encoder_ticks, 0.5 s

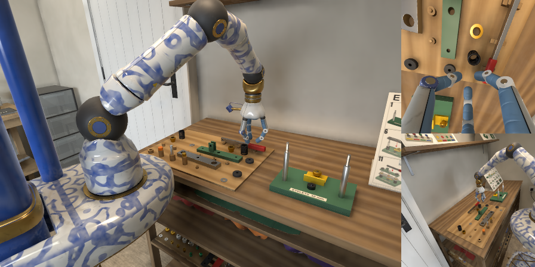R joints 27 48 36 88 -33 55 25, 584 -30 87, 0 0 -100, 99 -10 0, 28, tips 0 -22 146, 19 11 147, -19 11 146. Torso joints 536. Base. Camera -104 -559 464, 59 72 -38, 76 -65 -6
2356,2596,2461,3046,1678,2673,2332,28,0,-22,146,19,11,147,-19,11,146,536,0,0,2048

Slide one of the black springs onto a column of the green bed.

2331,2618,2487,3057,1639,2661,2308,28,0,-21,146,20,11,147,-19,11,146,536,0,0,2048
